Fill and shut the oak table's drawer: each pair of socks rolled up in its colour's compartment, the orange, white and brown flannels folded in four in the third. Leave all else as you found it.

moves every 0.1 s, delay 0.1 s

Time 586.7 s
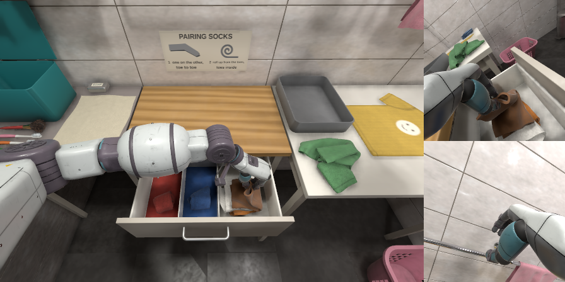C551 R612493411489585552516450585052t522522653i530594655m506594654e660517269 L535660326504600500400504500000t522456654i530435655m506437654e396597307 E500552

L492513500500500499500
L491512500500500498500
L490511500e490500494
L490511500500500498500
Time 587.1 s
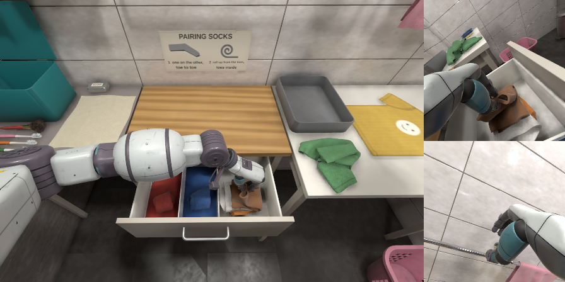C551 R612493411489585552516450585052t522522653i530594655m506594654e659517269 L531665326506600500400506500000t522456654i530435655m506437654e392598304 E500552

L491511500
L491511500500500499500
L493508500500500499500
L495506500
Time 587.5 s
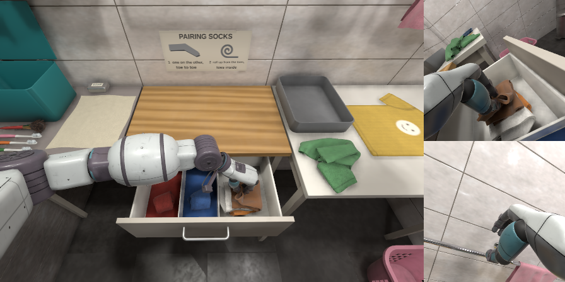C551 R612493411489585552516450585052t522522653i530594655m506594654e659517269 L528669326508600500400508500000t522456654i530435655m506437654e389599301 E500552

L497503500
hold
hold
hold
L502500499
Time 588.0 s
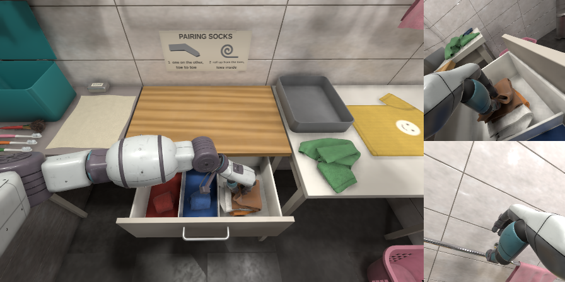C551 R612493411489585552516450585052t522522653i530594655m506594654e659517269 L527670326508600500400508500000t522456654i530435655m506437654e388599301 E500552

L503500498
L504501497
L504501497
L504501497
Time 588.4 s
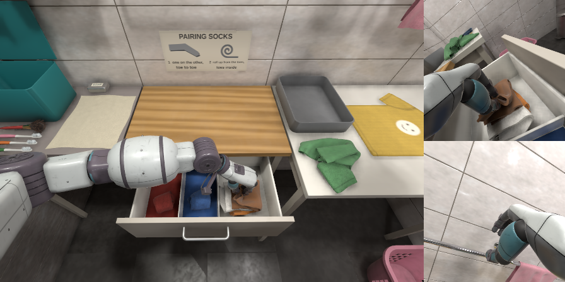C551 R612493411489585552516450585052t522522653i530594655m506594654e659517269 L529670325508600500400508500000t522456654i530435655m506437654e389600301 E500552

L503500497
L502500497
hold
hold
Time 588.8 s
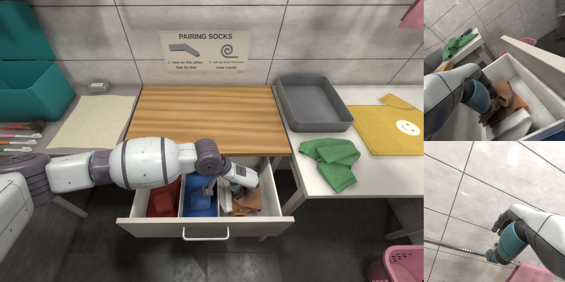C551 R612493411489585552516450585052t522522653i530594655m506594654e659517269 L529670324508600500400508500000t522456654i530435655m506437654e390601301 E500552

hold
Lt500488496i500509497m500501499
Lt500496498i500499499m500493500
Lt499506499i500487500m500485501
Lt499509499i499486499m500484501
Lt500510500i500484499m500488501
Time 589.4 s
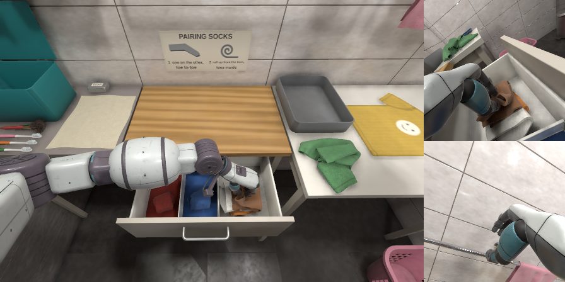C551 R612493411489585552516450585052t522522653i530594655m506594654e659517269 L529670324508600500400508500015t521460653i530426655m506424654e390601301 E500552

Lt500505500i500492499
Li500497500m500498500
hold
hold
Li500501500
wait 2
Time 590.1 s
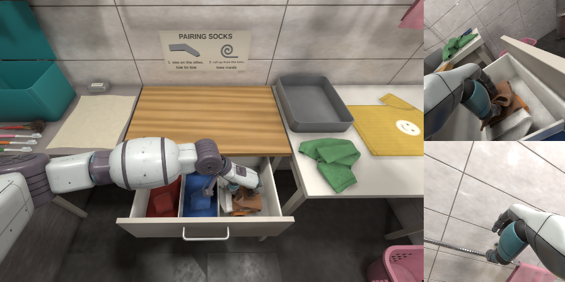C551 R612493411489585552516450585052t522522653i530594655m506594654e659517269 L529670324508600500400508500027t521466653i530419654m506418655e390601301 E500552

L500498500
L500496500
L499493500
L498492500500500501500
L498491501
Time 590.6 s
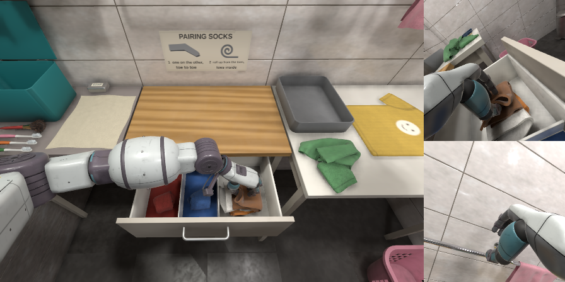C551 R612493411489585552516450585052t522522653i530594655m506594654e659517269 L529668324508600500400508500027t521466653i530419654m506418655e389600301 E500552

L498491501500500501500
L498491500500500502500
L498491500
L498491500
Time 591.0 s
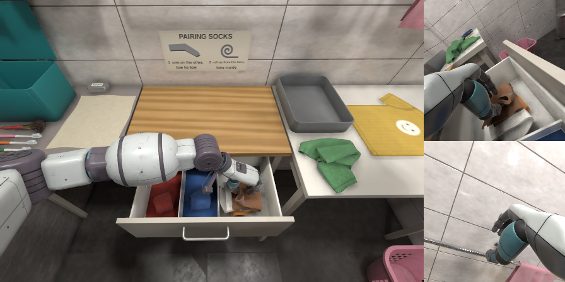C551 R612493411489585552516450585052t522522653i530594655m506594654e659517269 L528664324506600500400506500027t521466653i530419654m506418655e389598302 E500552

L498492500500500501500
L498492500500500502500
L498491500
L498491500499500501500
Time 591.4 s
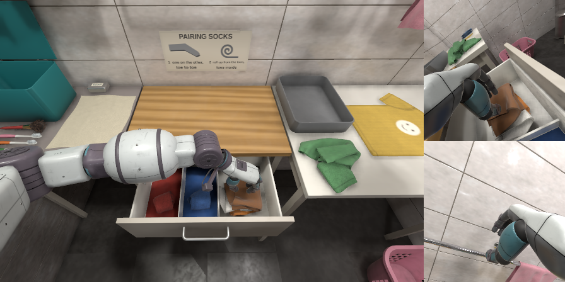C551 R612493411489585552516450585052t522522653i530594655m506594654e659517269 L527660324504600500400504500027t521466653i530419654m506418655e388596303 E500552

L498491500499500501500
L499491500500499501500e500492505
L499491500500499501500e500493504
L500491500500499501500
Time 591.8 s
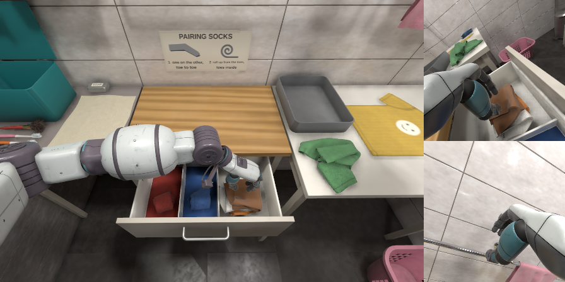C551 R612493411489585552516450585052t522522653i530594655m506594654e659517269 L527656324503600500400503499027t521466653i530419654m506418655e388593305 E500552

L500491500500499501500
L500490500500499501500
L500490500
L500491500500499501500
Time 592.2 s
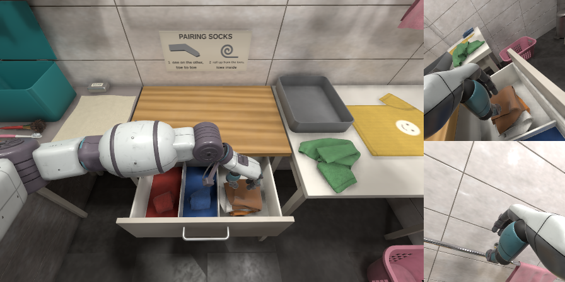C551 R612493411489585552516450585052t522522653i530594655m506594654e659517269 L526653324502600500400502497027t521466653i530419654m506418655e388592306 E500552

L500492500
L500493500500499501500
L499494500
L500497500500500501500
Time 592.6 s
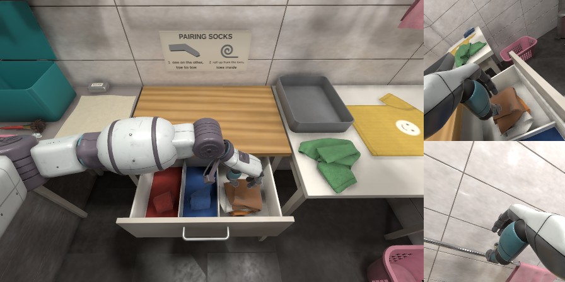C551 R612493411489585552516450585052t522522653i530594655m506594654e659517269 L526650324500600500400500496027t521466653i530419654m506418655e388591306 E500552

L500499500
hold
hold
L500502501500500501500
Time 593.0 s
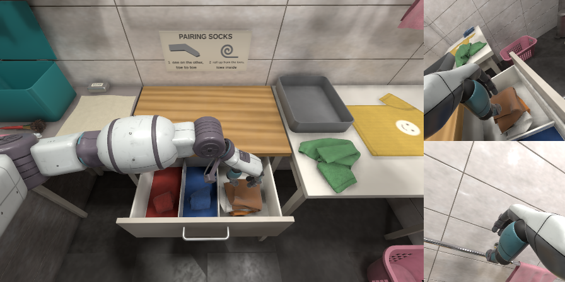C551 R612493411489585552516450585052t522522653i530594655m506594654e659517269 L526649324500600500400500496027t521466653i530419654m506418655e388591307 E500552

L499504502500501502500
L499506503500501503500
L499507504500501505500
L499508505500501505500
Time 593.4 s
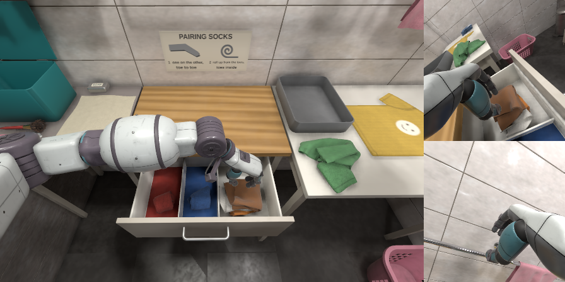C551 R612493411489585552516450585052t522522653i530594655m506594654e660517269 L526652325495600500400495497027t521466653i530419654m506418655e390590308 E500552

L499508505500501505500
L499508504500501505500
L499508504500501506500
L499508505500500505500
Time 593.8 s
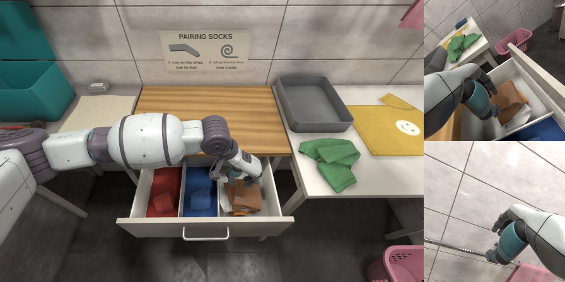C551 R612493411489585552516450585052t522522653i530594655m506594654e660517269 L525655328487599500401487499027t521466653i530419654m506418655e394590311 E500552

L499508505500500505500
L499508504500501505500
L499508503500501504500
L500509502500500503500
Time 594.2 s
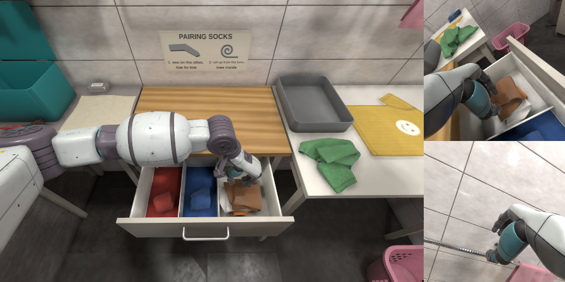C551 R612493411489585552516450585052t522522653i530594655m506594654e659517269 L524659329481598500402481500027t521466653i530419654m506418655e397589313 E500552

L499510502500500503500e505499503
L499510502e505499503
L500509503500500502500
L500509502500500502500
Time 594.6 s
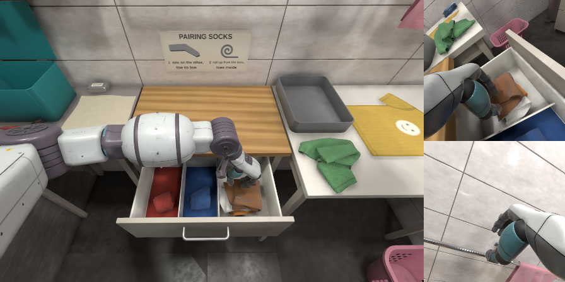C551 R612493411489585552516450585052t522522653i530594655m506594654e659517269 L524663330477597500403477500027t521466653i530419654m506418655e400589314 E500552

L500509502500500502500
L500510501500500502500
L500509501
L500507501500500501500
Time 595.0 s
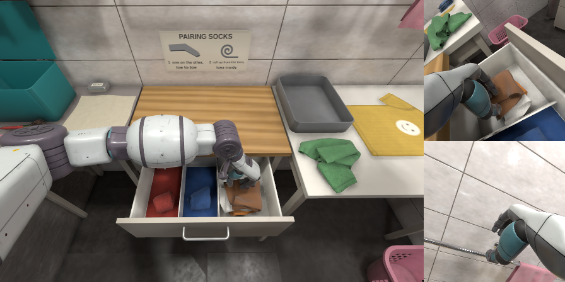C551 R612493411489585552516450585052t522522653i530594655m506594654e659517269 L524667331475597500403475500027t521466653i530419654m506418655e401591314 E500552

L500505501500500501500
L500503501
hold
hold
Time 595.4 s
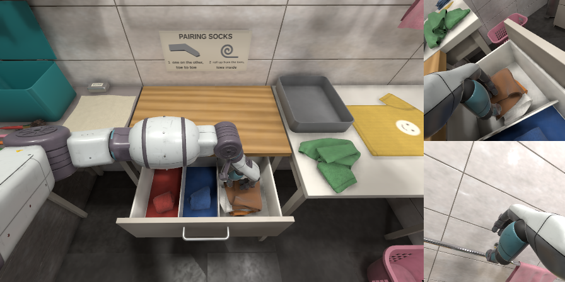C551 R612493411489585552516450585052t522522653i530594655m506594654e659517269 L524668331474597500403474500027t521466653i530419654m506418655e402591314 E500552

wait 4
L500502500
L500503500
L500504500
L500503500
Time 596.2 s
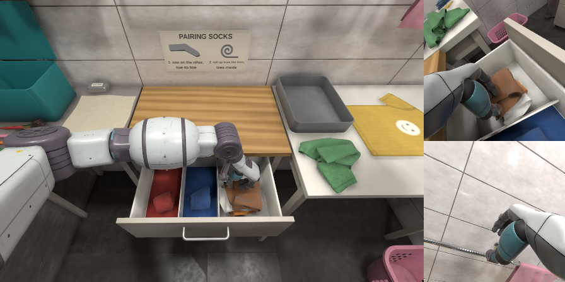C551 R612493411489585552516450585052t522522653i530594655m506594654e659517269 L524669331474597500403474500027t521466653i530419654m506418655e402592314 E500552

L500504500
L500504500
hold
hold
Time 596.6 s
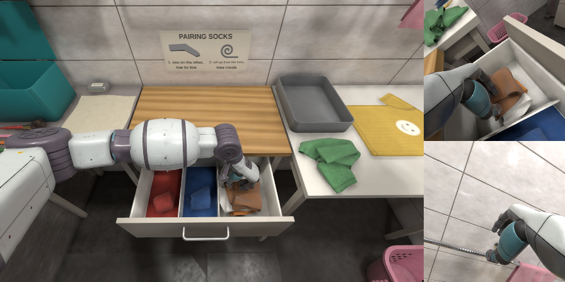C551 R612493411489585552516450585052t522522653i530594655m506594654e659517269 L524670331474597500403474500027t521466653i530419654m506418655e402592313 E500552

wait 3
L499500500
L498500500
L498500500
L498500500
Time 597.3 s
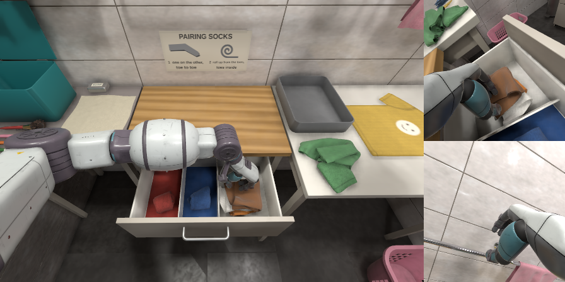C551 R612493411489585552516450585052t522522653i530594655m506594654e659517269 L523670331474597500403474500027t521466653i530419654m506418655e402592313 E500552

L497500500
L497500500
L498500500
L498500500
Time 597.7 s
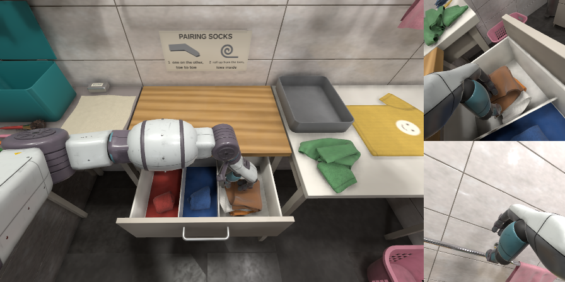C551 R612493411489585552516450585052t522522653i530594655m506594654e659517269 L522670331474597500403474500027t521466653i530419654m506418655e401592313 E500552

L498500500
L498500500
hold
hold
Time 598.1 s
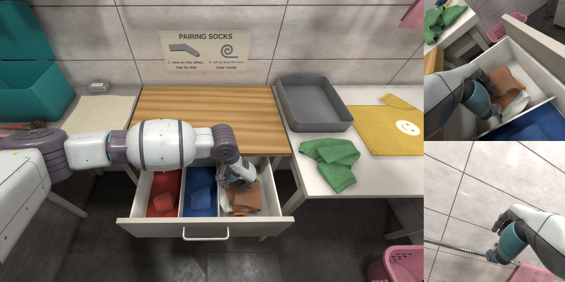C551 R612493411489585552516450585052t522522653i530594655m506594654e659517269 L521670331474597500403474500027t521466653i530419654m506418655e400592313 E500552

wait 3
L501500500
L503501500
L504502500
L504502500
L503502500
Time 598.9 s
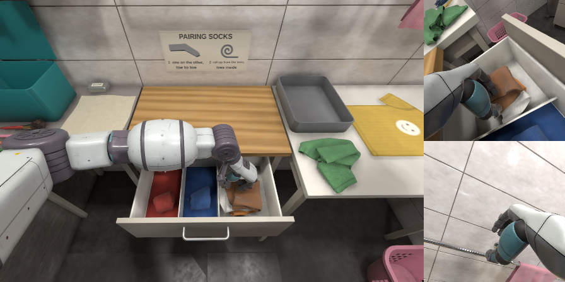C551 R612493411489585552516450585052t522522653i530594655m506594654e659517269 L522671331474597500403474500027t521466653i530419654m506418655e401593313 E500552

L501503500
L500505500
L500505500
hold
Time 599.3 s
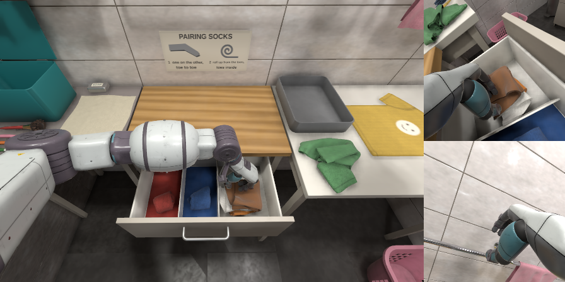C551 R612493411489585552516450585052t522522653i530594655m506594654e659517269 L523672331474597500403474500027t521466653i530419654m506418654e402594313 E500552

hold
hold
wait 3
L498500500
L497500500
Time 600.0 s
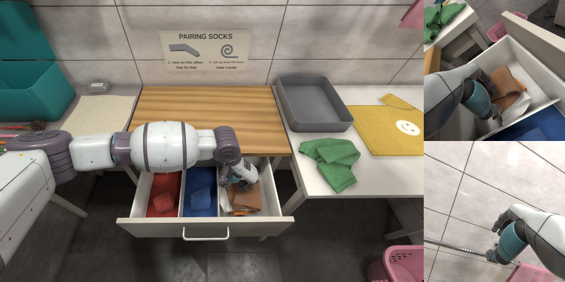C551 R612493411489585552516450585052t522522653i530594655m506594654e659517269 L523672331474597500403474500027t521466653i530419654m506418655e402594312 E500552

L497500500m500501500
L498501500i500500501
L498501500
L498500500
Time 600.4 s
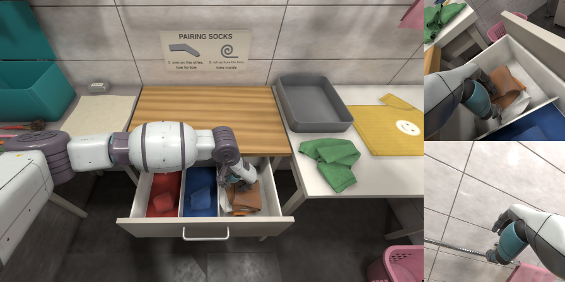C551 R612493411489585552516450585052t522522653i530594655m506594654e659517269 L522672331474597500403474500027t521466653i530418655m506419655e401594312 E500552

L497500500
L497500500m501500500
Li501500499
L499500500
